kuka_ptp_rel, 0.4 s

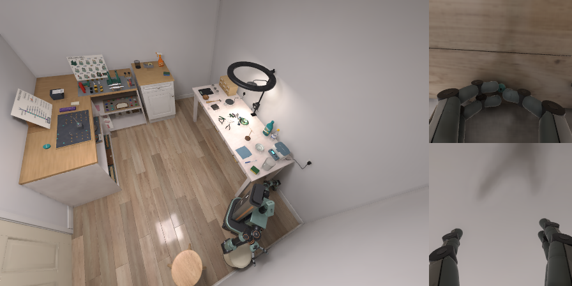R joints 103 138 133 -56 106 129, 102 -430 742, 79 -46 -39, 52 85 5, 126, tips 0 -75 146, 12 74 147, -12 74 147. L joints 7 50 42 57 -63 -79, 348 685 9, 7 3 -100, -76 65 -4, 3, tips 0 12 129, 12 -11 131, -12 -6 130. Torso joints 33. Base. Camera -481 -689 2374, -13 59 -80, 91 39 14

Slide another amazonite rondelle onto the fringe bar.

L: PTP_REL {A1 -6.15, A2 1.16, A3 10.36, A4 0.16, A5 -3.79, A6 7.82}
L: GRIP(0.5)
